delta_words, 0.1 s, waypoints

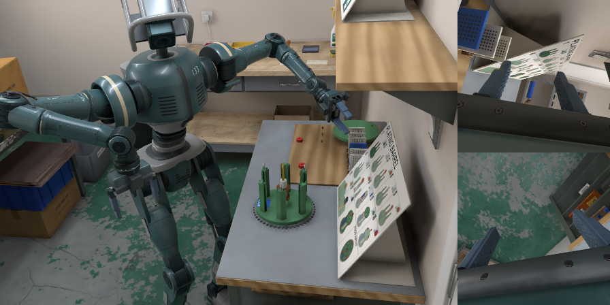R -324 735 1012, 0 100 0, 79 0 62, 110. L 346 703 1352, 36 32 -87, 1 -94 -34, 66. Base. Camera 905, -4 50 86, 100 8 0

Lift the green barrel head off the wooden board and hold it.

R right 0 L right 15 down 11 away 46 tipnear 3 ccw 8 tipright 1 B500500500
